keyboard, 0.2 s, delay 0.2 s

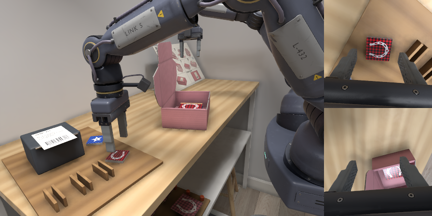R 131 82 999, -6 98 -20, 90 -3 -43, 70. L -132 241 465, 0 100 0, -22 0 -97, 68. Base. Camera 303, -2 33 94, 100 6 0

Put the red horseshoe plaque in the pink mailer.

L> f6
